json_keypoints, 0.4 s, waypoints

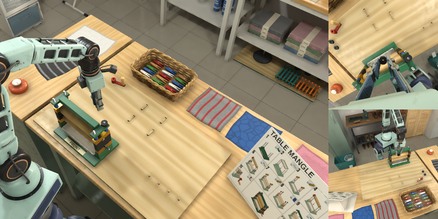R 403 -103 238, 0 -1 -100, -58 -82 1, 24. Base. Camera -270 -619 1253, 58 20 -79, 37 -93 3
{"arm": {"points": [403.4, -101.8, 357.9, 415.9, -85.0, 237.7, 390.3, -121.1, 238.1]}, "base": [0.0, 0.0, 0.000]}

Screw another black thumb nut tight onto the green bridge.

{"arm": {"points": [386.4, 53.3, 389.3, 394.8, 70.8, 269.3, 377.3, 36.4, 269.3]}, "base": [0.1, 0.0, 0.000]}
